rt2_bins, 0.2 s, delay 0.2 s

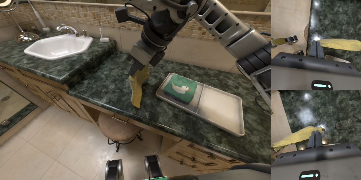R 552 -118 244, 26 40 -88, 84 -54 0, 2. L 380 -26 244, 26 39 -88, 84 -55 0, 2. Base. Head -6 48. Camera 118 -8 438, 67 -7 -74, -10 -99 0

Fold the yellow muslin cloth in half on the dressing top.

0 132 137 120 128 128 128 246 132 137 120 128 129 128 246 128 128 128 128 128
